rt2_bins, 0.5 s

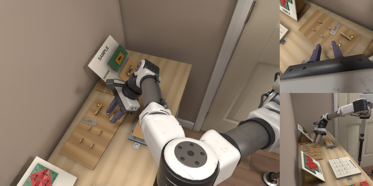R 751 25 65, 53 42 -74, 62 -78 0, 36. Camera 520 345 715, 19 -55 -81, -97 -24 -6

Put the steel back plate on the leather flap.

0 173 134 128 129 128 56 171
